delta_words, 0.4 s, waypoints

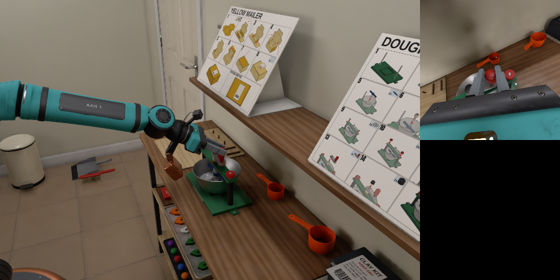R 24 523 966, 86 50 10, 11 1 -99, 23. Base. Camera 722, -1 45 89, 100 2 0

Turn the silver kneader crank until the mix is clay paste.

R left 83 down 1 away 51 tipaway 0 close 6 B500500500
